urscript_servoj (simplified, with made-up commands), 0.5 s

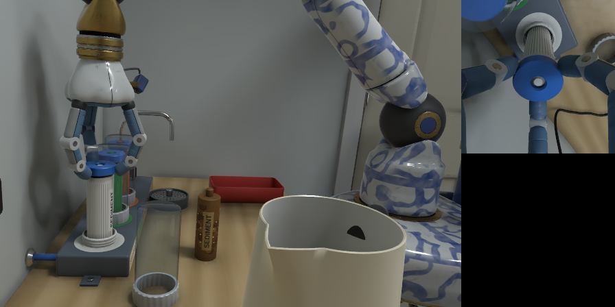R joints 4 39 24 72 -16 71 -98, 604 92 153, 0 -1 -100, -46 89 -1, 39, tips 0 -28 146, 24 14 146, -24 13 146. Torso joints 454. Camera 513 642 307, -17 -96 -22, -98 16 8
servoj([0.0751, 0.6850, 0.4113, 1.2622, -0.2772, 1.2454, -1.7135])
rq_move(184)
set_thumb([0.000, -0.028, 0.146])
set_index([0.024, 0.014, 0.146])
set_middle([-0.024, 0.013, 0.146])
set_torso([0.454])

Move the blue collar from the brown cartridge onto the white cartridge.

servoj([0.0751, 0.6857, 0.4109, 1.2644, -0.2774, 1.2421, -1.7127])
rq_move(176)
set_thumb([0.000, -0.031, 0.146])
set_index([0.027, 0.015, 0.146])
set_middle([-0.026, 0.015, 0.146])
